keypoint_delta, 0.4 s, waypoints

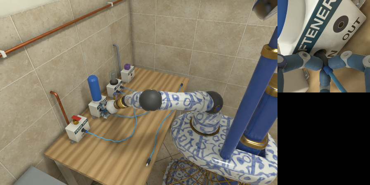R -275 855 884, -75 59 30, 54 81 -23, 12, tips 0 -11 128, 12 10 131, -12 9 131. Camera 907, -2 63 78, 100 3 0

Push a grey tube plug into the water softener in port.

R505501498507511498494492503t500508495i483487487m517488485
